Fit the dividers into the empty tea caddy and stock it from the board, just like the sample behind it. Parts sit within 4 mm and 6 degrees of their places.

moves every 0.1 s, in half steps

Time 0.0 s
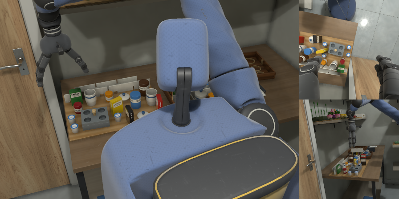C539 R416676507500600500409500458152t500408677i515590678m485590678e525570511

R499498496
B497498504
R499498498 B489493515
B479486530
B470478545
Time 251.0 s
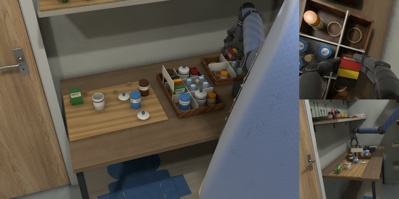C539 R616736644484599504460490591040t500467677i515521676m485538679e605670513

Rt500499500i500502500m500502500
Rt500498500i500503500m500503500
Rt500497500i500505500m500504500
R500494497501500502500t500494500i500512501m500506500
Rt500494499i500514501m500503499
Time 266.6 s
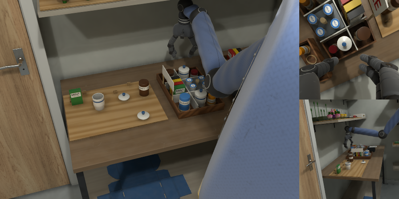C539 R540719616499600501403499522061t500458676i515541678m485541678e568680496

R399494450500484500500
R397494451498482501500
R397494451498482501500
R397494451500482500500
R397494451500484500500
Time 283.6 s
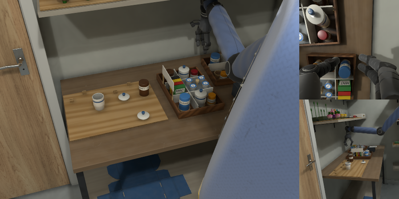C539 R570722640499600502485498599054t500461676i515537678m485537678e589672509

R392492471500526500500
R393490465500526500500
R397492457498526501500
R399492453498526501500
R404492446498526501500
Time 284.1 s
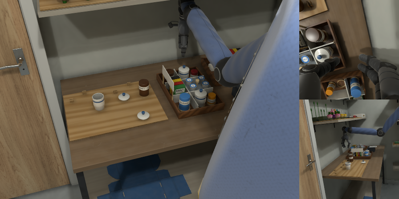C539 R542720631500600502509498600054t500461676i515538678m485537678e578674505

R406492439498526501500
R411490430498526501500
R415492425498526501500
R419492421498526501500
R422492419498526501500e473520463
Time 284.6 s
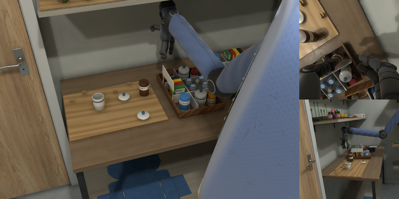C539 R519719613499600501532499595054t500461676i515538678m485537678e571681495

R427492415497526500500e477522462
R432492411497526500500
R435492409497524500500
R438494409497522500500
R445498418497518500500
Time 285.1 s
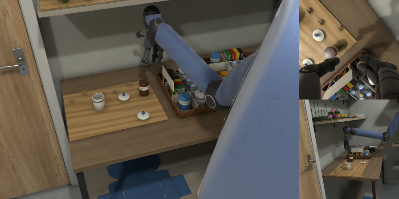C539 R502718593500600501551500586054t500461676i515538678m485537678e568688484

R454504429498512501500
R464522442498508501500
R473536453
R482538471
R491534482
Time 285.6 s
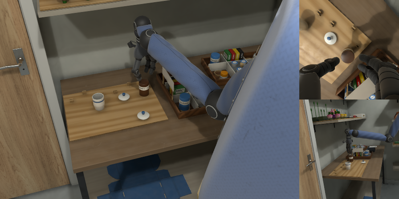C539 R492724577500600500558500581054t500461676i515538678m485537678e568692477

R498520491
hold
hold
hold
R500502497
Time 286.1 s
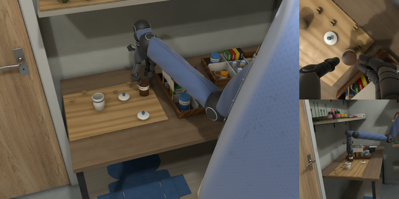C539 R491728576499600500558501581054t500461676i515538678m485537678e567693475

R499510496502500499500
R499522496
R500528497
R502532499
R500530497
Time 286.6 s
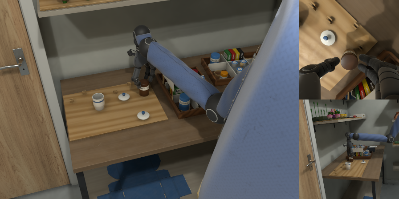C539 R491735576500600500558500581054t500461676i515538678m485537678e568693474

R499522496
R499516496
R500508497
hold
hold
Rt500504500i500495500m500496500
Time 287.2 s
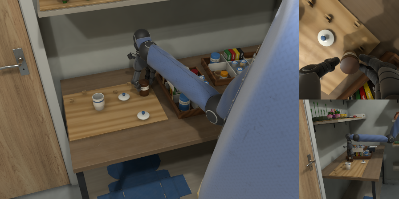C539 R491739576500600500558500581054t500461676i515538678m485537678e567694473

Rm500495500
Rt500504500i500494500
Rt500504500i500495500m500495500
Rt500504499i500496499m500497499
Rt500514496i500490497m500490497
Rt500523492i500483494m500483495
Rt500525491i500481494m500481494
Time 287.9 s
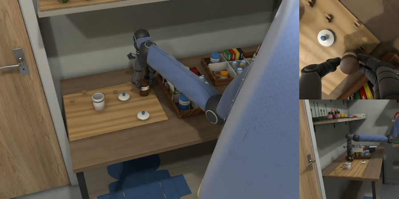C539 R491739576500600500558500581043t500466676i515531678m485532677e567694473

Rt500526491i500480494m500480494
Rt500525492
Rm500480495
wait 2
R500478497501500502500
R500456497505500503500
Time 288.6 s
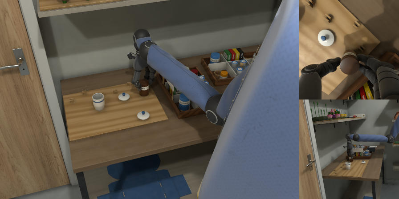C539 R491738576500600500558500581042t500467676i515531678m485532678e567694473

R502432496513500507500
R503420495520500512500t500523493i500481495m500481495
R511420501522500515500
R518426513524500517500
R532438528525500516500
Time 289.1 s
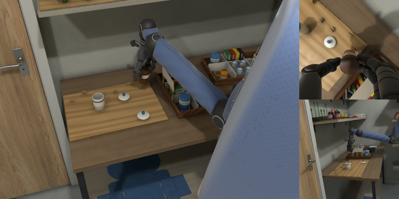C539 R493719577489598517559493581042t500467676i515531678m485532678e574698468

R545446544526500513500t500523493i500483495m500482495
R557460559519500508500t500522493m500483495
R566472570512502503500
R573482575509502498500
R575490575506502495500
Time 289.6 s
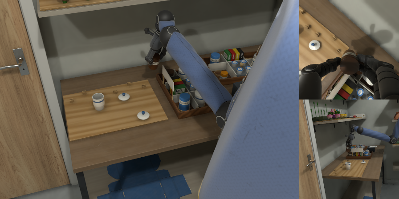C539 R508710594483593531560485579042t500467676i515531678m485532678e577698469

R579494573506502495500
R581494573506502495500
R582494571506500495500
R582492568503500495500
R585492565503502495500
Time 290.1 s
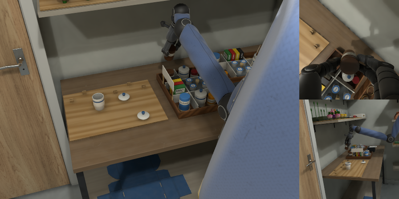C539 R529710614487593534559480578042t500467676i515531678m485532678e580695477

R587492564505502496500
R589496560506502495500
R592494557505502493500
R595494552505502493500
R598492550503502495500
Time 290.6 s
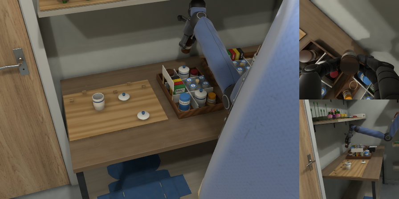C539 R552710631491592537559475576042t500467676i515531678m485532678e586691485

R599494544503502495500
R601492540503502495500
R601494534503502495500
R603492530503500495500
R606492528502500493500
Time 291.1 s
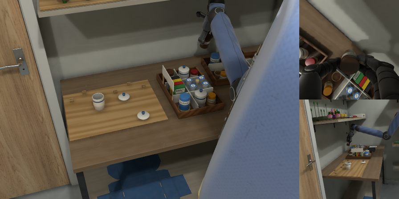C539 R579710642495592539559471575042t500467676i515531678m485532678e593688491

R607494525502502493500
R607494522502502493500
R608494517502502493500
R610492512502502493500
R608492511501502494500
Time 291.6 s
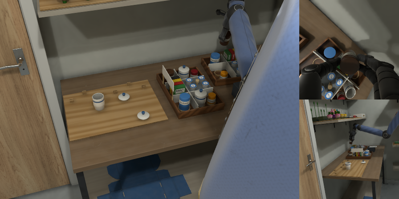C539 R604709648500591540558467574042t500467676i515531678m485532678e603685495

R607496509498502494500
R609496508495502494500
R606508508486500496500
R600518507475500497500
R583534505470502501500
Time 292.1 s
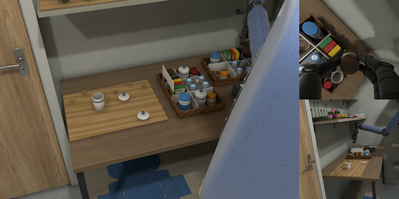C539 R635712651504595531557473577042t500467676i515531678m485532678e615678504

R565544505471502502500
R540556502474500503500
R524560501474500503500
R510560500477500503500
R504552499481500502500
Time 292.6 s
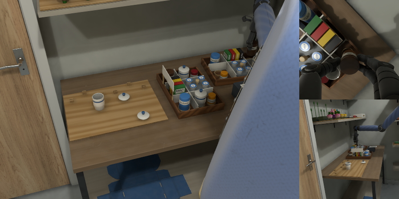C539 R645728652501600506558494581042t500467676i515531678m485532678e621663518

R499542496487500503500
R501526494
R501510494498500501500
hold
hold
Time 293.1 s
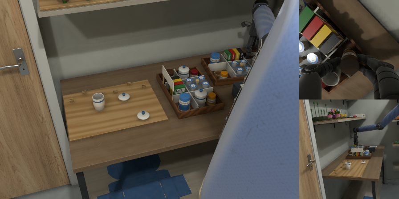C539 R646736652500600499558501581042t500467676i515531678m485532678e622657523

R498494497502500499500
hold
hold
hold
R501496494
R501498494500500497500
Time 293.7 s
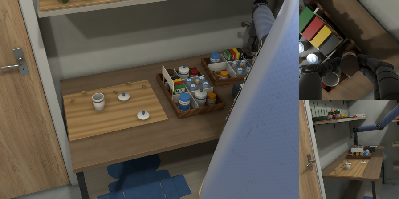C539 R645736652501600500558500581042t500467676i515531678m485532678e622657522

R501502494
R501504494502500499500
R502506496
R499506496
R500506497
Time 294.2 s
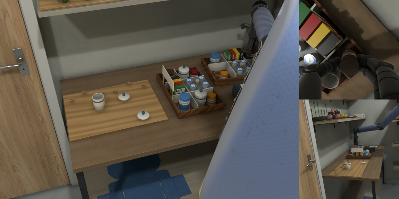C539 R646738652502600500558499581042t500467676i515531678m485532678e622658522

R499504496
R499500496
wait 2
Rt500511497i500492498m500491498
Rt500499500i500499500m500499500
Rt500498500i500501500m500501500
Rt500498500i500502500m500503500
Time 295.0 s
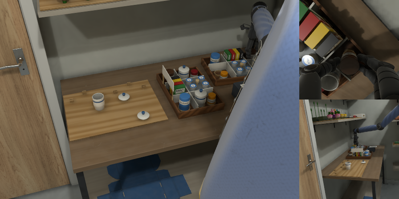C539 R645739652502600500558499581045t500465676i515532678m485533678e622657522

Rt500498500i500503500m500503500
hold
hold
Ri500502500m500501500
Rt500499500i500502500m500501500
Rm500501500
Rt500499501
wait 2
R500476497
R499458496
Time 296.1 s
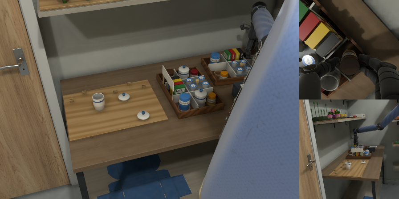C539 R645738652502600500558499581052t500462677i515537678m485537678e622658522

R499446496
R496448495
R492454496
R488462494
R483468495
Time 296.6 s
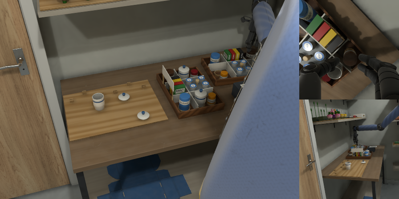C539 R644727651502600501558499581052t500462677i515537678m485537678e621660521

R481472495t500497500i500503500m500503500
R474476493
R473480491
R468482492
R461486490
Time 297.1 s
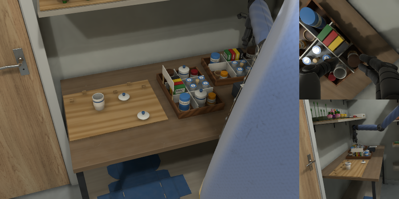C539 R637722650502600500558499581058t500459677i515539678m485539678e619662519

R446492487
R429496485
R411496481500502500500
R396496478
R389496476
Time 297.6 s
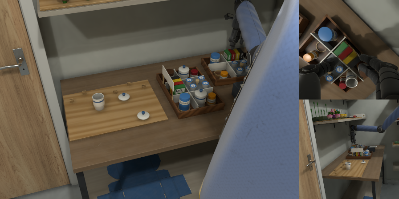C539 R617721647502600501559498581058t500459677i515539678m485539678e610667515

R389494476500502503500
R390494475
R389496473498502501500
R390494470500502500500
R391494469
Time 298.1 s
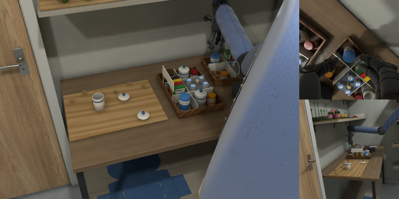C539 R588721640502600500560499580058t500459677i515539678m485539678e598672511

R391496469501502502500
R391496466
R392496463498502501500
R393494462498504501500
R394494459
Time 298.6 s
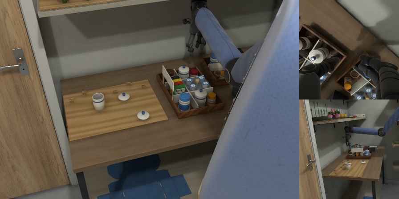C539 R559721632502600501562499578058t500459677i515539678m485539678e587676506

R394494457
R394496454500502503500
R396494453
R398496448e450506479
R399496447500502500500e451506477
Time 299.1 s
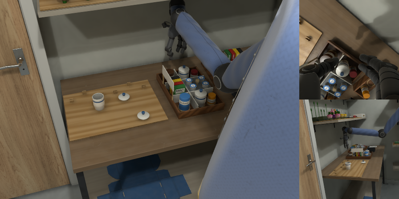C539 R531720620501600501563499577058t500459677i515539678m485539678e576678500

R401496443e453504479
R403494442498502501500e457500481
R403496439500502503500
R403494439
R405494435498502501500
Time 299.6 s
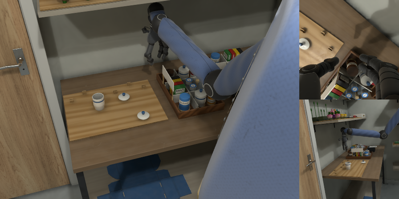C539 R505720605501600501565499576058t500459677i515539678m485539678e567681493

R406494434498502501500
R407496431
R410496429500502500500
R412494427
R413496426498502501500
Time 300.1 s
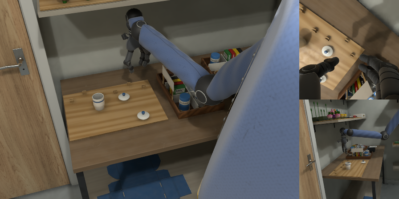C539 R481720588501600501566499575058t500459677i515539678m485539678e558682487

R413496426
R413496423500502503500
R413494423
R415496422500502500500
R418494422500502500500
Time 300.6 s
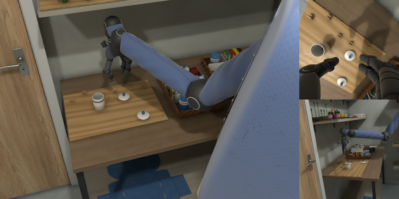C539 R458720568501600501567499574058t500459677i515539678m485539678e549682480

R419496424498502501500
R427500430
R439506439
R452520449
R465532462
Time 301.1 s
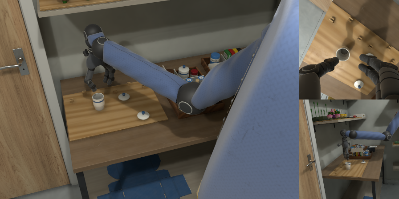C539 R442721553500600500568500573058t500459677i515539678m485539678e540681474

R477540475
R489536486
R497520492
R499504496
hold
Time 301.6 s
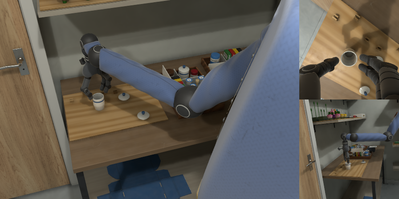C539 R437729549500600500568500573058t500459677i515539678m485539678e538682470

hold
hold
R501502494
R499510493
R501520494
R502528496
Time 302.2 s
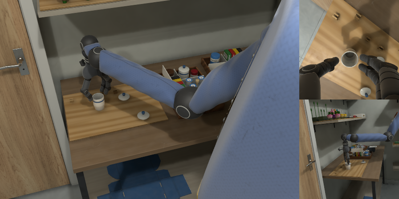C539 R437731548500600500568500573058t500459677i515539678m485539678e538682469

R500528497
R500520497
R502508499
hold
hold
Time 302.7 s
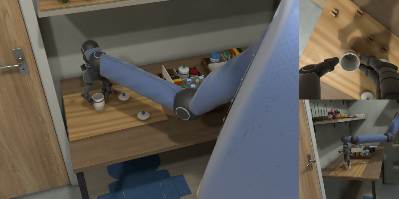C539 R437737548500600500568500573058t500459677i515539678m485539678e537683468

Rt500505500i500496500m500496500
R500496497i500495500m500495500
Rt500505500i500495500
Rt500504500i500495500m500495500
Rt500509498i500493499m500494499
Rt500519494i500486496m500487497
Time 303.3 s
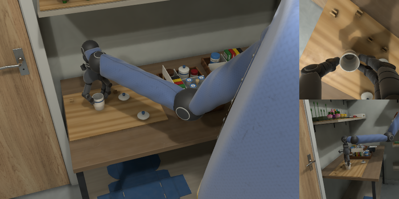C539 R437737548500600500568500573048t500464677i515535678m485534678e538683468

Rt500524492i500482495m500484496
Rt500520494i500484496m500486496
Ri500483496
Rt500518495i500484496m500486497
Rt500517495i500485496m500487497
R500492497m500488497
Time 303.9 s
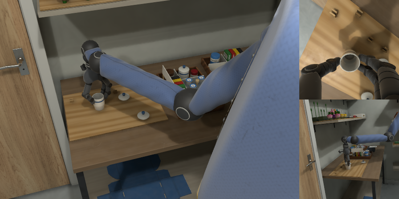C539 R437737548500600500568500573045t500466676i515535678m485533678e538683468

R502478499t500516496
R507460502i500486497
R517450515
R527450524
R540460540500502500500t500516496
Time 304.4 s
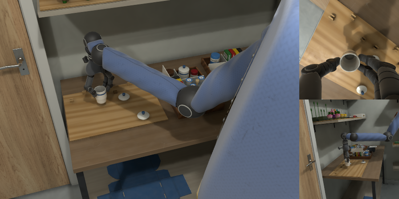C539 R441728552500600500568500573046t500466676i515535678m485533678e540683471

R553472550500506500500
R567480565500510500500m500489498
R574482571499512498500t500515496
R579484577499512498500
R580484575500512500500
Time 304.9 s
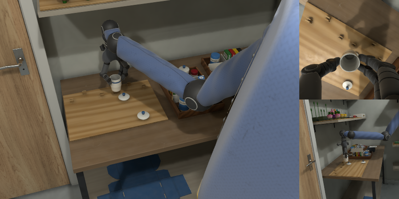C539 R457724568500600499574501568046t500466676i515535678m485533678e547682479

R583484572502512499500
R583482569502514499500
R588482568502514499500
R588482566502514499500t500514496i500487497m500490497
R591484563502514499500
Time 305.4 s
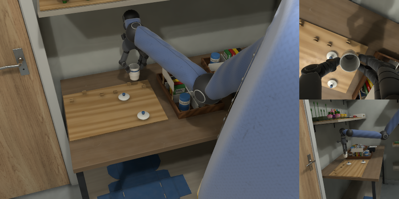C539 R482720589500600500582500557046t500466676i515535678m485533678e557681488

R591484560500514500500
R596484557500512500500t500515496
R598482552502512499500m500489498
R600482548504514499500t500516496i500486497
R602482544506514501500
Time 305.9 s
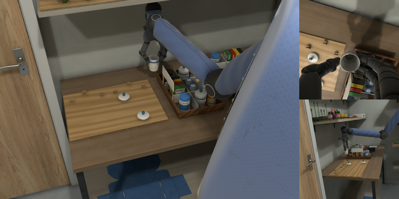C539 R504718603499600501588500548046t500466676i515535678m485533678e569680495

R604482537514514504500
R607484532522514508500t500515496m500489497
R608484527527514509500
R607484522527512509500
R607486519525512506500
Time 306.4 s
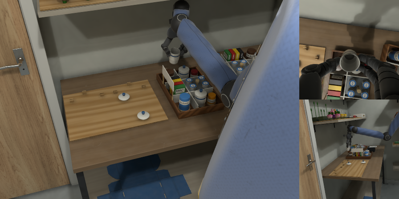C539 R535714613492597521593500536046t500466676i515535678m485533678e584689488

R609486518520514502500
R611486517513514500500
R611486514507514499500
R610494510502512499500
R609500508498512497500
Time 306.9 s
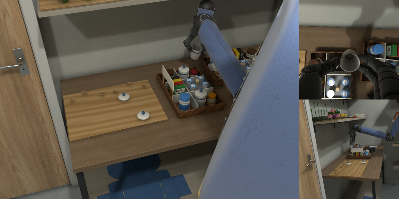C539 R564712618494596529597499525046t500466676i515535678m485533678e596693483

R610510507492512496500
R610516507483512495500e538486526
R602524506473510496500
R593534505469508494500
R575540504473504496500
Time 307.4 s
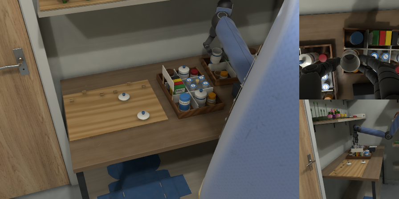C539 R590720620500600510599499516046t500466676i515535678m485533678e606690489

R554544500480502498500
R527548499486500498500
R510548497492500499500
R503540498496500498500
R500530497499500498500
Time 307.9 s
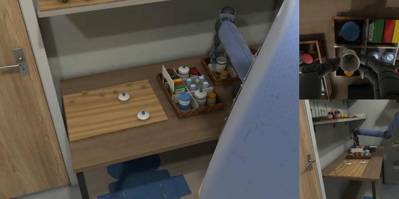C539 R596733620501600500599499516046t500466676i515535678m485533678e606687493

R500512497
hold
hold
hold
R500496497
R500496500501500502500
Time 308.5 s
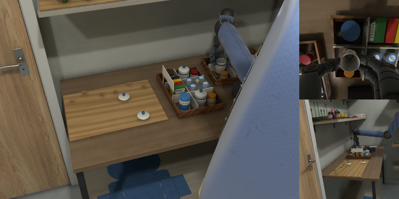C539 R596734620501600500599499516046t500466676i515535678m485533678e606687493

R500498500
R500500500
R500504497
R500504497
R500506497
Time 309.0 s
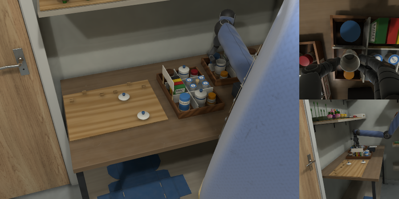C539 R596736620500600500599500516046t500466676i515535678m485533678e605687493

R500506497
R500506497
R500506497
R500504497
R500502497
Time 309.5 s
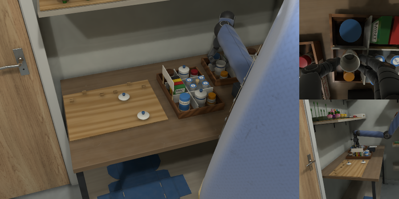C539 R596738620500600500599500516046t500466676i515535678m485533678e604687492

R500496497
hold
hold
hold
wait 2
Rt500507499i500493499m500495499
